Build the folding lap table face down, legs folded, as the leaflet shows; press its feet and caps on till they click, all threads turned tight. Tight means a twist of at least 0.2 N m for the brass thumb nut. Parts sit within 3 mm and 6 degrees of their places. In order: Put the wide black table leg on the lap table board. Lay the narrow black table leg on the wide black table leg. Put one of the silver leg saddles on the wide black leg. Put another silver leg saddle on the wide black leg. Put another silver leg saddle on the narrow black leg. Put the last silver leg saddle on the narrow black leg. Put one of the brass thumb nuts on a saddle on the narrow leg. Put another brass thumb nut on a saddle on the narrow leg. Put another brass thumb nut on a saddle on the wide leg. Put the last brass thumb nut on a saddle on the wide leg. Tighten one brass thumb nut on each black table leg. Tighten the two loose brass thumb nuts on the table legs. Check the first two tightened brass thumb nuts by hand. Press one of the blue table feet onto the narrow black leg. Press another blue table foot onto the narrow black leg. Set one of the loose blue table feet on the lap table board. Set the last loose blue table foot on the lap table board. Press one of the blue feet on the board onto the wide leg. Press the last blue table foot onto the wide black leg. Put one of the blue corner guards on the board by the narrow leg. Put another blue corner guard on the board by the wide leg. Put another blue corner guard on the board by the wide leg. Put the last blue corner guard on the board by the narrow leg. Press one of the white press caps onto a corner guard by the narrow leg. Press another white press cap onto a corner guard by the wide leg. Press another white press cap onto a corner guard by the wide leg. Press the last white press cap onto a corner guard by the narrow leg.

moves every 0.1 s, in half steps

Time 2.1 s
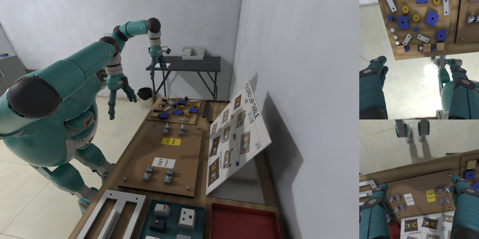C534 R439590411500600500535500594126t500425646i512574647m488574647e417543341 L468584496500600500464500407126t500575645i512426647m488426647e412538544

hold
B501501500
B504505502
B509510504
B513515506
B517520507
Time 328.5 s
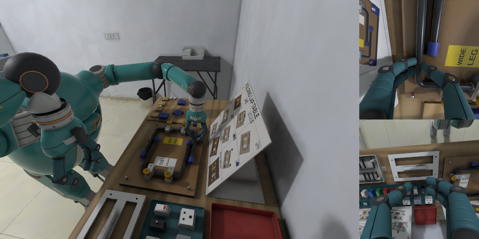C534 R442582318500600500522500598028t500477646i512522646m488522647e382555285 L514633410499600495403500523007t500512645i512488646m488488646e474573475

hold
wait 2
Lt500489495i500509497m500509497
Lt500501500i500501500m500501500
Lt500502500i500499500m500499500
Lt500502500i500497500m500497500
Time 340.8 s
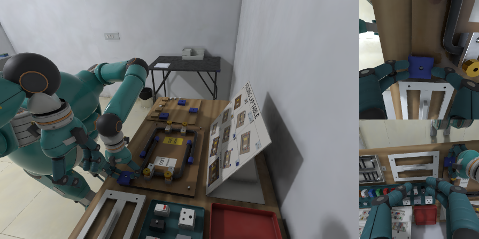C534 R442582318500600500522500598028t500477646i512522646m488522647e382555285 L444635358500600500598500478040t500531630i512474631m488474631e456557429

hold
L500506500
L500512500
L500514500
L500514500
hold
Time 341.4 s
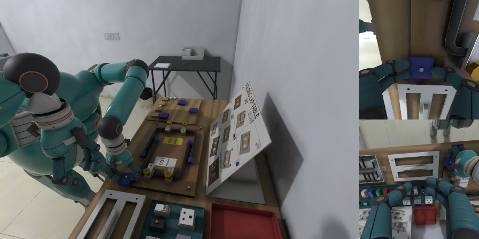C534 R442582318500600500522500598028t500477646i512522646m488522647e382555285 L444638358500600500598500478040t500531630i512474631m488474631e456559429

hold
hold
Lt500495498i500504499m500504499
Lt500500499i500501500m500501500
Lt500502502i500498500m500498500
Lt500502503
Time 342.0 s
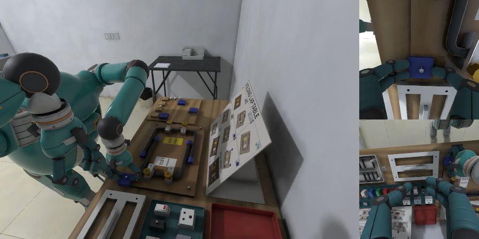C534 R442582318500600500522500598028t500477646i512522646m488522647e382555285 L444638358500600500598500478042t500532631i512474631m488474631e456559429

Lt500501502i500496500m500496500
Lt500500499i500495500m500495500
L500496500i500493502m500494502
L500476500t500503502i500493505m500493505
L500456500
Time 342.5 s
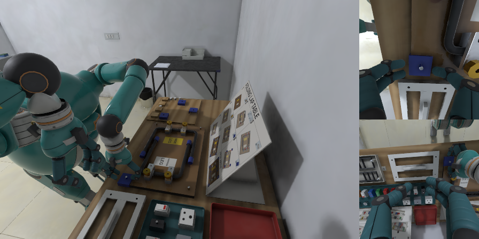C534 R442582318500600500522500598028t500477646i512522646m488522647e382555285 L444634358500600500598500478052t500534632i512465634m488465634e456558429

L499438502
L503428508500498500500
L511432529500490500500
L518442552500484500500
L529464577500478500500t500501501
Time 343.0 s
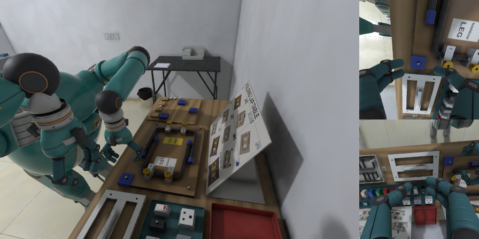C534 R442582318500600500522500598028t500477646i512522646m488522647e382555285 L447618366500600499599500486055t500536634i512464636m488464636e457548437

L535486593502472501500e526466587
L539498602502468501500e525472595
L539500602500468500500
L538500601502470501500
L539500602502470501500
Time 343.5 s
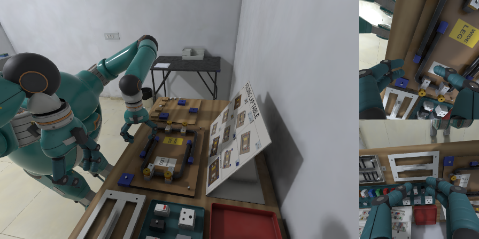C534 R442582318500600500522500598028t500477646i512522646m488522647e382555285 L457617393500600500599500515056t500537635i512464636m488464636e464541463

L539500602502468501500
L539500603502468501500
L538500601502470501500
L538502601500470500500e485498596
L539502603500468500500
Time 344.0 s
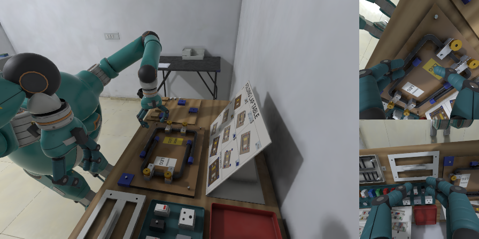C534 R442583318500600500522500598028t500477646i512522646m488522647e382555285 L468617420500600499590501543056t500537635i512464636m488464636e463541490

L539500603502468501500
L539500603502470501500
L539500603503470499500
L537500603503470499500e462510579
L537500603502468501500e460514574
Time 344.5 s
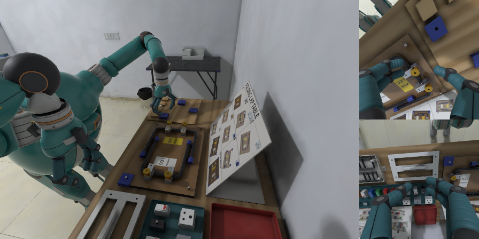C534 R442582318500600500522500598028t500477646i512522646m488522647e382555285 L478617448500600500574500567056t500537635i512464636m488464636e455544515

L538500601500468500500e458516569
L537500603500470500500
L539500603502470501500
L537500603502468501500
L537500603503468499500
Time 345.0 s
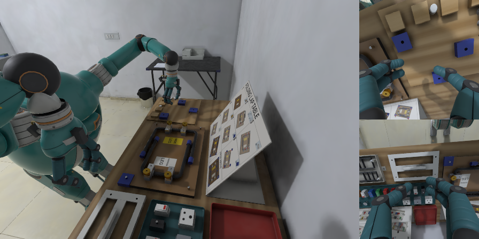C534 R442582318500600500522500598028t500477646i512522646m488522647e382555285 L488617475499600499551501586056t500537635i512464636m488464636e443550532

L537500603503468499500
L537502603500470500500
L536502600500470500500
L532514589503472499500e482508516
L528528574503478499500e486506511
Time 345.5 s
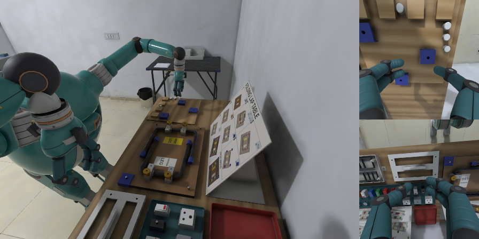C534 R442582318500600500522500598028t500477646i512522646m488522647e382555285 L498619501500600500526500597056t500537635i512464636m488464636e435554540

L518534543501486498500
L507534519
L502520505
hold
hold
hold
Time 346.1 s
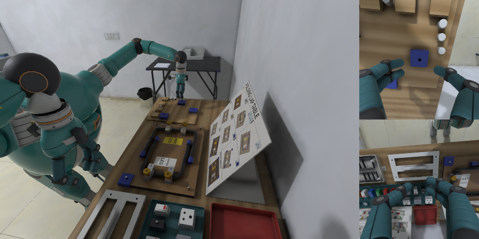C534 R442582318500600500522500598028t500477646i512522646m488522647e382555285 L500625505500600500522500598056t500537635i512464636m488464636e435555541

hold
L501500498
hold
L501500498
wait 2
L500516500
L500534500
L499544502
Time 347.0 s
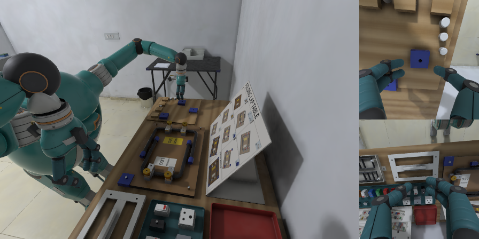C534 R442582318500600500522500598028t500477646i512522646m488522647e382555285 L500628504500600500522500598056t500537635i512464636m488464636e436556541

L499544502
L498538499
L498532499
L500518500
hold
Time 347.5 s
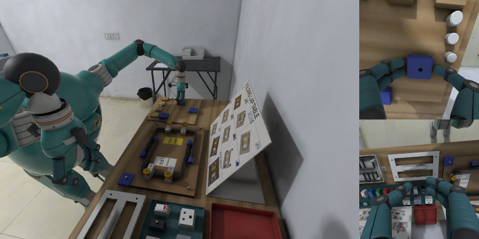C534 R442582318500600500522500598028t500477646i512522646m488522647e382555285 L500637505500600500522500598056t500537635i512464636m488464636e437558540

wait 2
L500500500t500495494i500505494m500505494
hold
Li500505495m500505495
Li500504499m500504499
Li500505500m500505500
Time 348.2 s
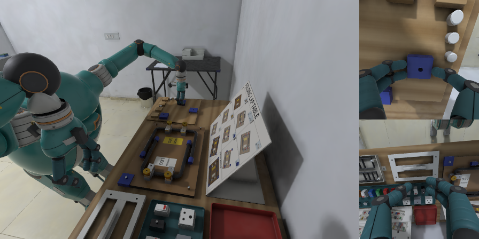C534 R442582318500600500522500598028t500477646i512522646m488522647e382555285 L500637504500600500522500598045t500532629i512470630m488470630e437558540

Lt500499500i500505500m500505500
Lt500498501i500505500m500505500
Lt500502502i500500501m500501500
Lt500498500i500502499m500502499
hold
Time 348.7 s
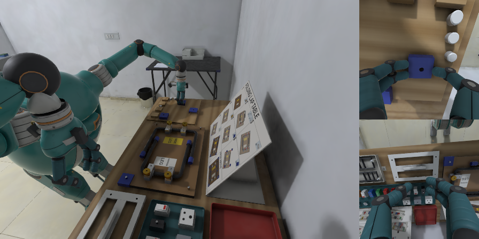C534 R442582318500600500522500598028t500477646i512522646m488522647e382555285 L500637504500600500522500598042t500532630i512474631m488474630e437558540

Lt500496498
hold
Li500502500
Lm500502500
Lt500495499i500504500m500504500
L500490500
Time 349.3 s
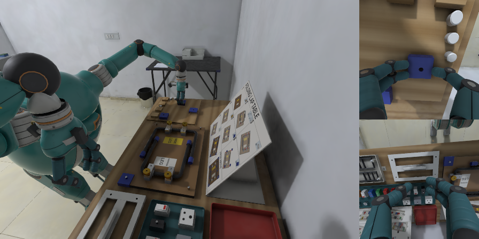C534 R442582318500600500522500598028t500477646i512522646m488522647e382555285 L500637505500600500522500598041t500532629i512474630m488474631e437558540

L500468500
L499444497
L498430495500502500500t500494498i500505498m500505498
L489428480500514500500t500493498i500507498m500507498
L475438458501532503500
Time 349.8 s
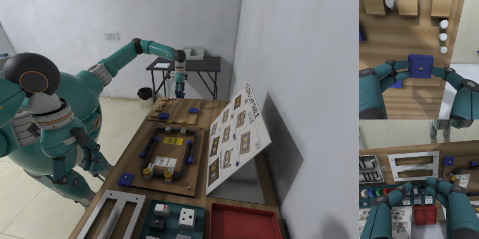C534 R442582318500600500522500598028t500477646i512522646m488522647e382555285 L498621502501600500529500596040t500531630i512474631m488474631e435556541

L462456434502550501500t500492497e502482492
L453480415500564500500e508482488
L448494406499570502500t500490496i500508497m500508497e513484486
L446500403499572502500
L445500404500572500500
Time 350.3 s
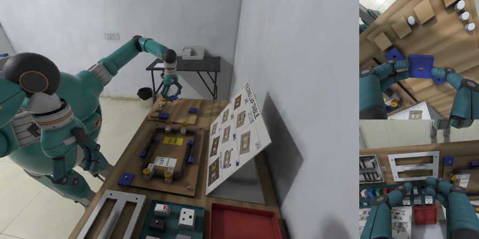C534 R442582318500600500522500598028t500477646i512522646m488522647e382555285 L484617478500600500579500561040t500532630i512474631m488474631e438551538

L445500404500572500500
L446500403499572502500
L446500403499572502500e541474448
L447506405499570502500e543476445
L450516411497564501500e543482440
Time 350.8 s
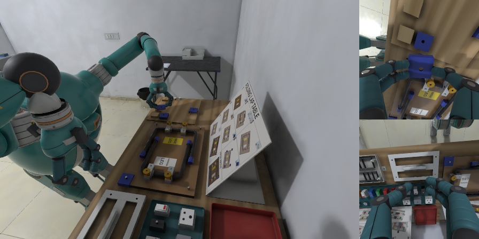C534 R442582318500600500522500598028t500477646i512522646m488522647e382555285 L469618453500600501600500499040t500532630i512474631m488474631e448546525

L461534432497550501500
L477552459500530500500
L489560482500516500500
L496550494
L500532500
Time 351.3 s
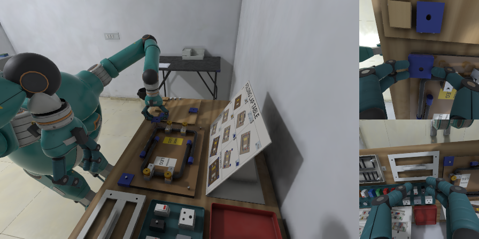C534 R442582318500600500522500598028t500477646i512522646m488522647e382555285 L464631445500600501598500478040t500532630i512474631m488474631e456548516

L500514500
hold
hold
hold
L496506500
L492514498
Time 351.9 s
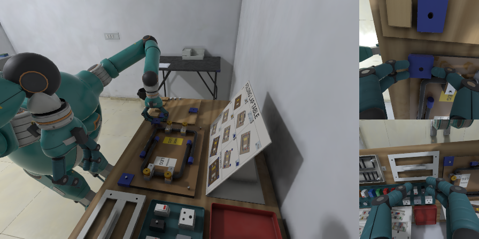C534 R442582318500600500522500598028t500477646i512522646m488522647e382555285 L463632445500600500598500478040t500532630i512474631m488474631e457549515

L494516499
L498512499
L500506500
hold
hold
L500506500
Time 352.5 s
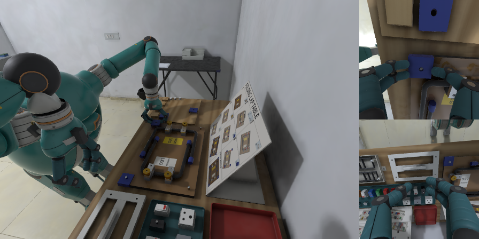C534 R442582318500600500522500598028t500477646i512522646m488522647e382555285 L463635445500600500598500478040t500532630i512474631m488474631e458550515

L500514500
L500516500
L500512500
L500506500
hold
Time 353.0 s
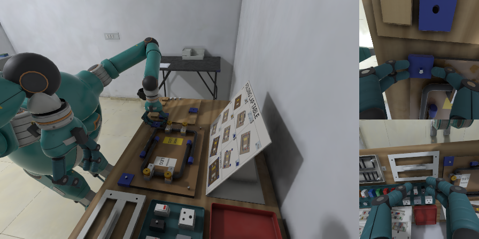C534 R442582318500600500522500598028t500477646i512522646m488522647e382555285 L463638445500600500598500478040t500532630i512474631m488474631e459552514

hold
Lt500495498i500504499m500504499
L501498498t500499500i500501500m500501500
Lt500502502i500498500m500498500
Lt500502503
Li500497500m500497500
Lt500500499i500495499m500495499
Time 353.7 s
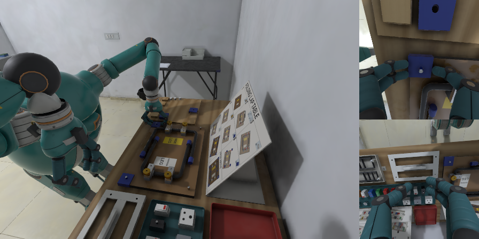C534 R442582318500600500522500598028t500477646i512522646m488522647e382555285 L463637445500600500598500478044t500534633i512472631m488472631e459552514

L499496502i500493502m500493502
L499478502t500503502i500492505m500492505
L500456500t500503503e486476507
L500436500500498500500e480468511
L501426503499490502500m500500501e475470515
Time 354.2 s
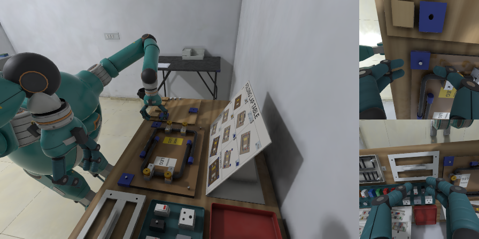C534 R442582318500600500522500598028t500477646i512522646m488522647e382555285 L463627445500600500598500480055t500536634i512463636m488463636e456547516

L507430514499466502500
L512444527500440500500
L515468535500424500500t500501500
L517488539500418500500
L519500540502414501500e479502528
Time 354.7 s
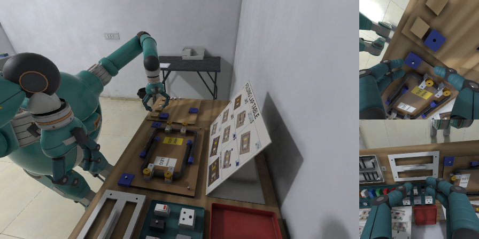C534 R442582318500600500522500598028t500477646i512522646m488522647e382555285 L467617453500600500592500540056t500537635i512463636m488464636e449545524

L517502539502414501500e478498525
L517500539500412500500e478502525
L517502541501414498500
L517516539501418498500
L515530533500424500500
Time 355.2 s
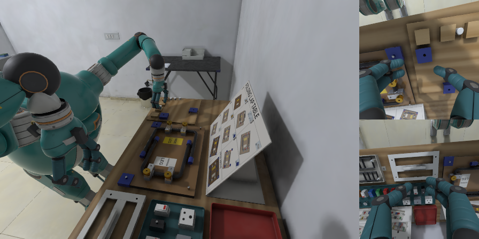C534 R442582318500600500522500598028t500477646i512522646m488522647e382555285 L472619463500600500536500593056t500537635i512463636m488464636e443546531

L510536522500452500500
L504534511500480500500
L501522503
hold
hold
L500500500
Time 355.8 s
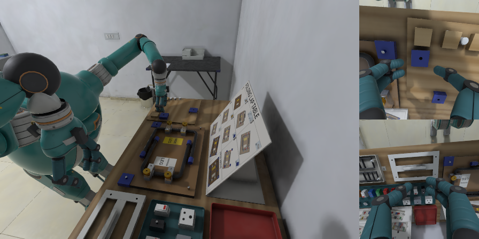C534 R442582318500600500522500598028t500477646i512522646m488522647e382555285 L473625465500600500521500598056t500537635i512463636m488464636e443549532

L500504500
L500518500
L499532502
L501542503e510506493
L501544503e511504490
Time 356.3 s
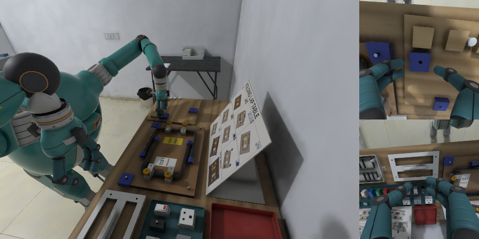C534 R442582318500600500522500598028t500477646i512522646m488522647e382555285 L473632466500600500521500598056t500537635i512463636m488464636e444550531

L500540500
L500532500501500498500
L500518500
hold
hold
hold
